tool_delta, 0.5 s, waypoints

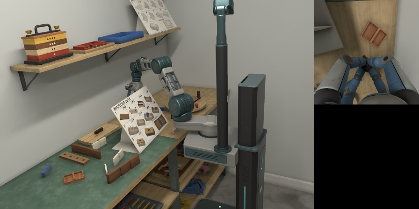R -213 683 1932, -14 98 14, -11 -16 98, 13, tips 0 -15 157, 16 0 156, 0 17 157, -17 0 157. Base. Camera 817, -3 35 94, 100 9 0

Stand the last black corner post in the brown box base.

R333604495493495532487t500522487i470500479m500467478r531500479 B500500500
